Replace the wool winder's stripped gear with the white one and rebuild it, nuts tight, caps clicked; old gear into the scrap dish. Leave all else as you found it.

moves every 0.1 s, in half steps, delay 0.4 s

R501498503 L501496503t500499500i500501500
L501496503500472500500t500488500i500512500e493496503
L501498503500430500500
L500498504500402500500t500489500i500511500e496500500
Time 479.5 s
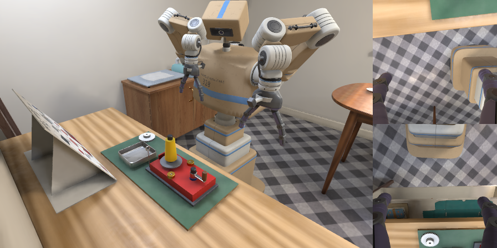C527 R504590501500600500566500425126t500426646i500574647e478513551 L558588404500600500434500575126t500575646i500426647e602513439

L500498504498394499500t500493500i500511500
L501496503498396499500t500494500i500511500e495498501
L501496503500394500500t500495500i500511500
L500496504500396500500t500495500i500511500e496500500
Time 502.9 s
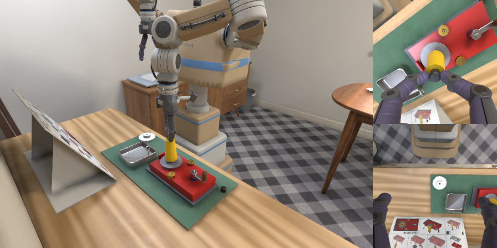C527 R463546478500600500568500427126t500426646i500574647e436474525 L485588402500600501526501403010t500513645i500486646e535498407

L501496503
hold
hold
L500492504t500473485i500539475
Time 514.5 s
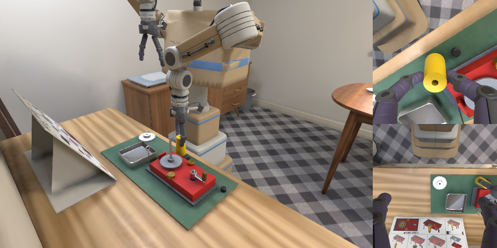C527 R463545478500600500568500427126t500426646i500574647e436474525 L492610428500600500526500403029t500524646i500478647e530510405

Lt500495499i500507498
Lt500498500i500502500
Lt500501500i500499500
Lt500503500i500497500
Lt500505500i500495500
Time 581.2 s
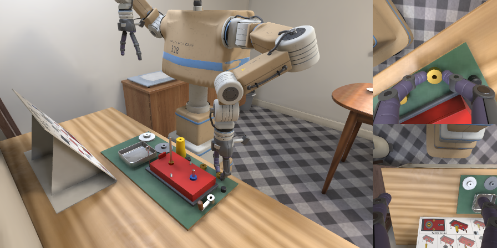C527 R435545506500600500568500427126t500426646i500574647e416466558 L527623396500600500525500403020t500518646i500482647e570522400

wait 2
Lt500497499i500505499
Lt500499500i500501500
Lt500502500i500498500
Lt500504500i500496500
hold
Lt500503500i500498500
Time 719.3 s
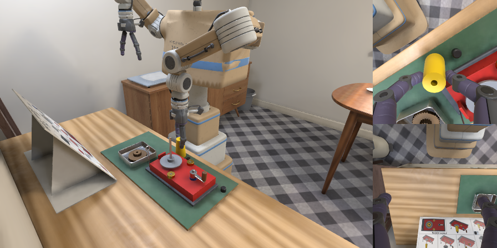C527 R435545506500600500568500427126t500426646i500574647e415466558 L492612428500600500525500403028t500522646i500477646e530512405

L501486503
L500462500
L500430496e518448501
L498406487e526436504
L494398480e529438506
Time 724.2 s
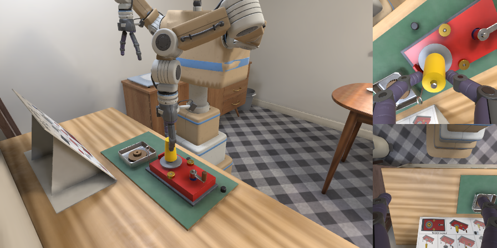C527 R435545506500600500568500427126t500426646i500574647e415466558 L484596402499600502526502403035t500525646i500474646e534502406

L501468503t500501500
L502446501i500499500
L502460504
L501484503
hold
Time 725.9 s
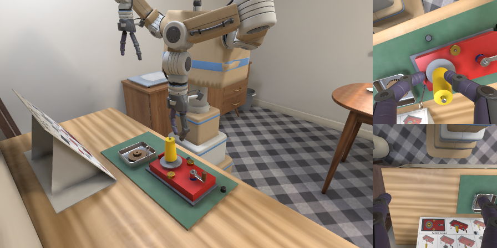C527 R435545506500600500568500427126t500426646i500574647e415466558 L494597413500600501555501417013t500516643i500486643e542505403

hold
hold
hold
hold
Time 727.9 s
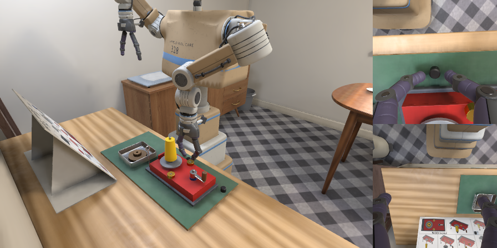C527 R435545506500600500568500427126t500426646i500574647e415466558 L500622419500600501570500429027t500522646i500478647e539521402

hold
Lt500495500i500505500
Lt500495500i500505500
Lt500495500i500505500
Lt500498500i500502500
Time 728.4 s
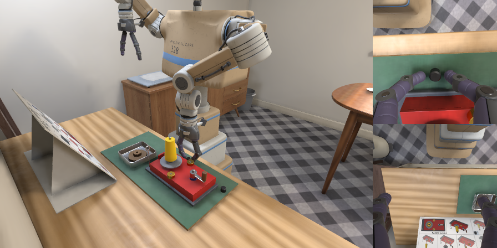C527 R435545506500600500568500427126t500426646i500574647e415466558 L500623419500600500570500429023t500520646i500480647e540521402

Lt500497499i500505498
Lt500494497i500510496
hold
Lt500493497i500511496
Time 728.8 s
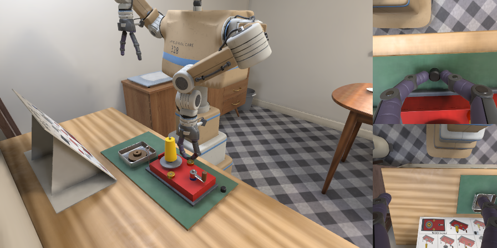C527 R435545506500600500568500427126t500426646i500574647e415466558 L500623419500600500570500429015t500515647i500484647e540521402

hold
hold
hold
L501490503
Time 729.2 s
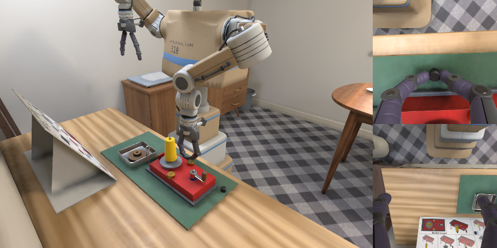C527 R435545506500600500568500427126t500426646i500574647e415466558 L500623419500600500570500429013t500515646i500485647e540521402

L502478501
L500450500500502500500
L497424498500504500500e505448503
L491410492498508499500
L487406487500514500500
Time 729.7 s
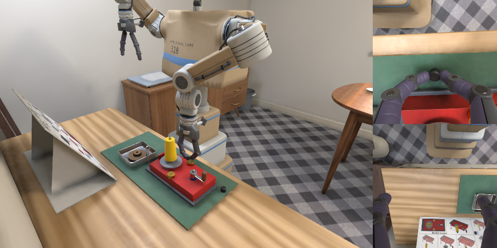C527 R435545506500600500568500427126t500426646i500574647e415466558 L500621419500600500570500429013t500515646i500485647e540520401

L479412480501522498500
L473418474501526498500
L469430470501530498500
L469440467498532499500
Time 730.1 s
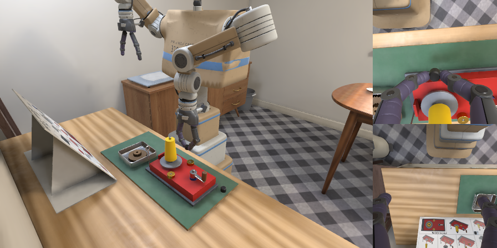C527 R435545506500600500568500427126t500426646i500574647e415466558 L498603417499600500566500425013t500515646i500485647e543508402

L467454466498532499500
L469468467500532500500
L471482471500530500500e470484515
L477492477497524501500
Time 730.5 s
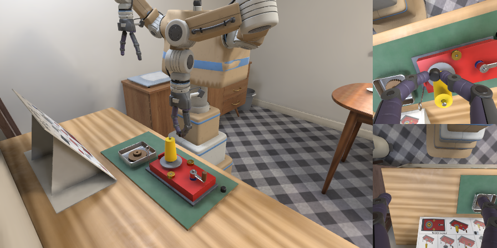C527 R435545506500600500568500427126t500426646i500574647e415466558 L492588410500600500547500412013t500515646i500485647e541499404

L487496487497514501500
hold
hold
hold
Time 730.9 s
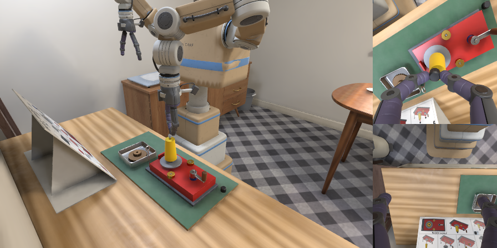C527 R435545506500600500568500427126t500426646i500574647e415466558 L485584403500600500528500404013t500515646i500485647e536495407

hold
hold
hold
L502498504
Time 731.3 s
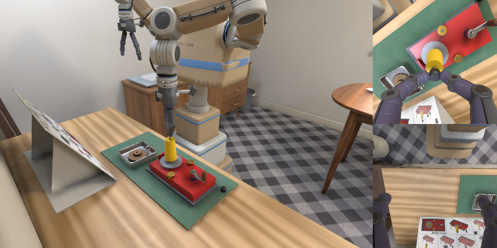C527 R435545506500600500568500427126t500426646i500574647e415466558 L485584402500600500525500403013t500515646i500485647e535495407

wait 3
L501504503
L501510503
L501510503
L501508503
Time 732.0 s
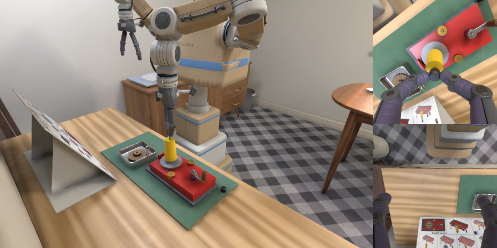C527 R435545506500600500568500427126t500426646i500574647e415466558 L485584403500600500526500403013t500515646i500485647e536495407

L501508503
L502508501
hold
hold
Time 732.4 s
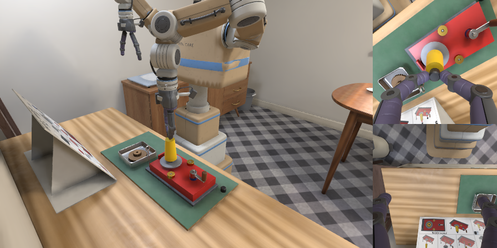C527 R435545506500600500568500427126t500426646i500574647e415466558 L485587403500600500526500403013t500515646i500485647e535497407

hold
Lt500497499i500505498
Lt500499500i500501500
Lt500502500i500498500
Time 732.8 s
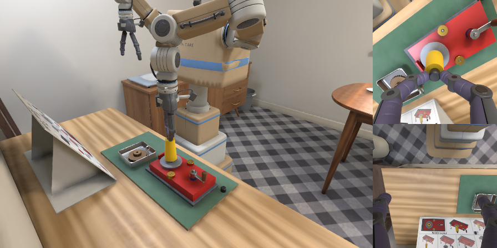C527 R435545506500600500568500427126t500426646i500574647e415466558 L485588402500600500525500403013t500515646i500485647e535498407

Lt500504500i500496500
hold
hold
Lt500501500
hold
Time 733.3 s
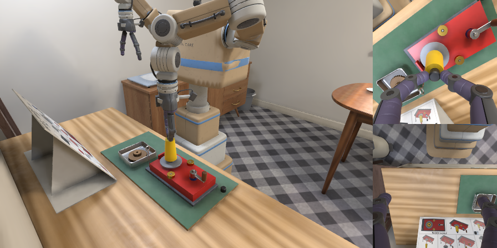C527 R435545506500600500568500427126t500426646i500574647e415466558 L485588402500600500526500403016t500516646i500484647e535498407

L501494503
L501488503
L501480503
L502476504502500501500t500501500
L502480504
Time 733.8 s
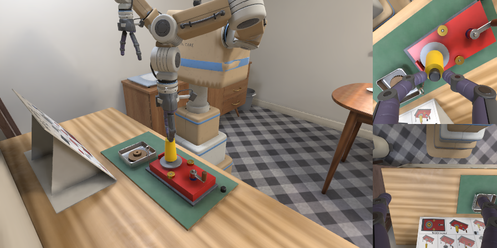C527 R435545506500600500568500427126t500426646i500574647e415466558 L485588402500600500526500403022t500519646i500481647e535498407

hold
hold
hold
Lt500495500i500505500
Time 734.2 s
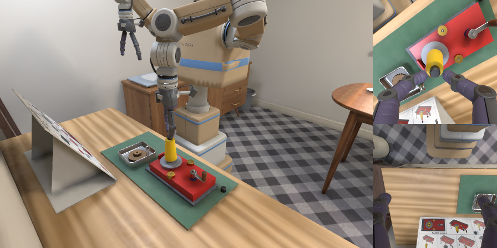C527 R435545506500600500568500427126t500426646i500574647e415466558 L485584403500600501525501403023t500520646i500481647e536496407

hold
Lt500495500i500505500
Lt500495500i500506500
Lt500495500i500506500
Lt500495500i500506500
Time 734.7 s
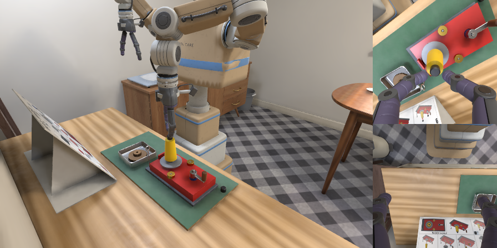C527 R435545506500600500568500427126t500426646i500574647e415466558 L485584403500600501526501403016t500517646i500484647e536496407

Lt500495500i500506500
Lt500495500i500506500
L501500503t500497500i500502500
L501504503498498499500t500489495i500516492
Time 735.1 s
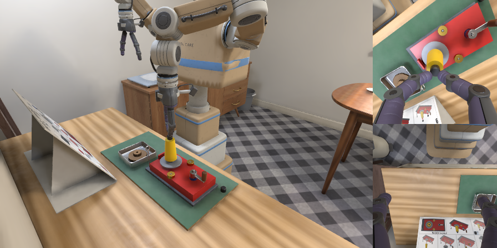C527 R435545506500600500568500427126t500426646i500574647e415466558 L485584403500600501526501403004t500511646i500490647e536496407

L501508503t500476486i500535476
L501510503t500471481i500541468
L501512503t500477486i500534477
L501516503t500481490i500529483
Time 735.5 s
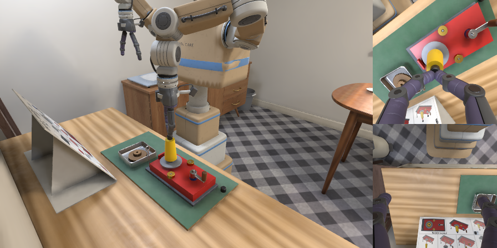C527 R435545506500600500568500427126t500426646i500574647e415466558 L485585403500600500526500403000t500507646i500494647e536496407

L501516503t500485492i500523487
Lt500489495i500517492
L501516503t500493497i500511495
Lt500495498i500508497
